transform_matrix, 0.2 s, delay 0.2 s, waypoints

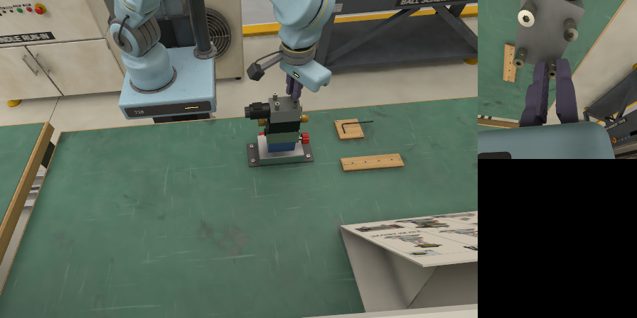R 404 413 217, 0 1 -100, -84 -55 -1, 9. Base. Camera 873 287 654, -56 -1 -83, 6 100 -5
matrix: 0.548 -0.837 0.001 0.404 -0.837 -0.548 0.007 0.413 -0.005 -0.005 -1.000 0.217; gripper: 0.009
base: 0.000 0.000 0.000

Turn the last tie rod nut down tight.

matrix: -0.034 -0.999 -0.003 0.403 -0.999 0.034 0.006 0.415 -0.006 0.003 -1.000 0.217; gripper: 0.000
base: 0.000 0.000 0.001
